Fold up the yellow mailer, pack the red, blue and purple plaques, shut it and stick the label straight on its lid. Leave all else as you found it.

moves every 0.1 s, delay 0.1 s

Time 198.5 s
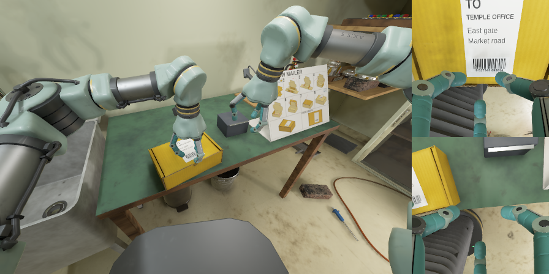C540 R534567350489598518597515479065t500459647i535520647m465520647e600520304 L489589333499600499546501589048t500533647i527484646m473484646e423537311 E493539

L500513500
L499507499
hold
hold
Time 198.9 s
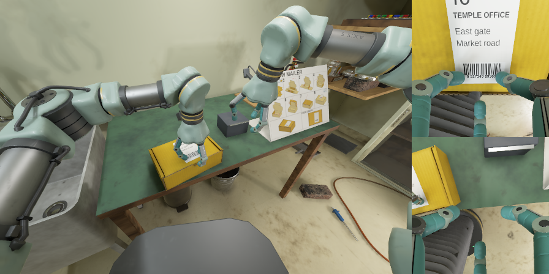C540 R534566350489598518597515479065t500459647i535520647m465520647e601520305 L490593334500600500546500589049t500532646i528483646m472484646e424540313 E493539

Li500500501
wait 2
L499499498t500503500i502500501m498499500
L498491497t500507500i505498501m496498500
L494478493m496498500
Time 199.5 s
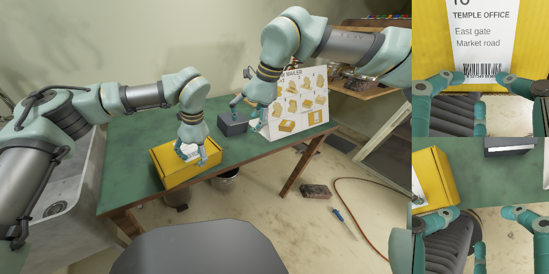C539 R534567350489598518597515479065t500459647i535520647m465520647e601520305 L490593334500600500546500589051t500533646i529484646m471483646e424540313 E493539

L487464488t500505500i505497500m496498500
L473453478i503498500m496498500e474474486
L460449469t500503500i504498500m495498500e462473480
L448454459t500503500i503498500m496498500
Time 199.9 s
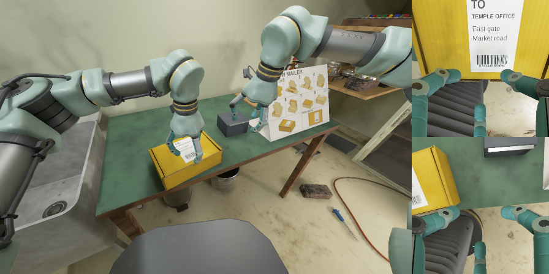C540 R534566350489598518597515479065t500459647i535520647m465520647e600520304 L485582330500600500546500589063t500540646i534481647m466481646e420534310 E493539

L442462453t500504500i503498500m496498500
L438469448t500506500i505497500m495497500
L438474447
L446479453
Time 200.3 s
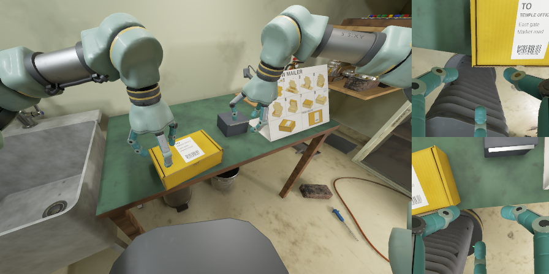C540 R534566350489598518597515479065t500459647i535520647m465520647e601520305 L467570316500600500546500589074t500545646i539478647m461478646e403527301 E493539

L457484462
L474490476
L487494488
hold
